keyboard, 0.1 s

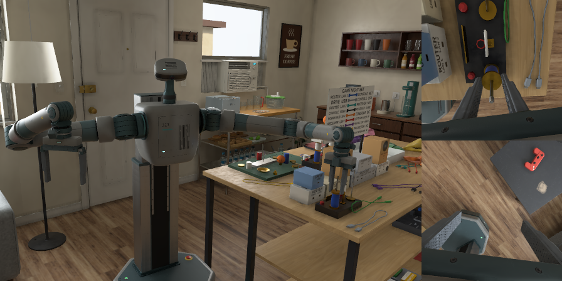R -531 478 1243, 0 100 0, -99 0 11, 128. L 590 591 1501, 0 100 0, 71 0 -70, 40. Base. Camera 712, 1 24 97, 100 -3 0

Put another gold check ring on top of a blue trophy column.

L> z16
